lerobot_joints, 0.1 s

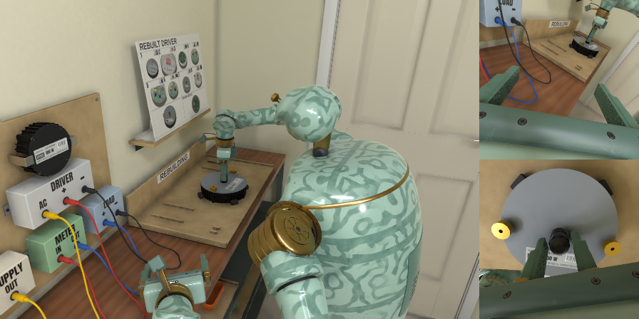R joints 118 45 -102 98 -114 104 -10, 551 -234 88, 1 0 -100, 48 -88 0, 35. L joints -40 34 61 144 -69 66 -71, 329 301 147, 63 -75 -19, -75 -65 10, 110. Torso joints 202. Base. Camera -96 767 677, 46 -79 -40, -86 -51 3
{"right_j1.pos": 118.4, "right_j2.pos": 44.8, "right_j3.pos": -102.2, "right_j4.pos": 97.6, "right_j5.pos": -113.6, "right_j6.pos": 103.8, "right_j7.pos": -9.9, "right_grip.pos": 32, "left_j1.pos": -39.8, "left_j2.pos": 33.8, "left_j3.pos": 60.7, "left_j4.pos": 143.8, "left_j5.pos": -69.0, "left_j6.pos": 66.0, "left_j7.pos": -71.0, "left_grip.pos": 100, "t1.pos": 202.3, "forward.pos": 0.0, "left.pos": 0.0, "turn_left.pos": 0.0}

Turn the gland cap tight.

{"right_j1.pos": 120.3, "right_j2.pos": 44.2, "right_j3.pos": -104.7, "right_j4.pos": 97.4, "right_j5.pos": -111.7, "right_j6.pos": 102.4, "right_j7.pos": -35.9, "right_grip.pos": 32, "left_j1.pos": -39.8, "left_j2.pos": 33.8, "left_j3.pos": 60.7, "left_j4.pos": 143.7, "left_j5.pos": -69.0, "left_j6.pos": 66.0, "left_j7.pos": -70.9, "left_grip.pos": 100, "t1.pos": 202.3, "forward.pos": 0.0, "left.pos": 0.1, "turn_left.pos": 0.0}
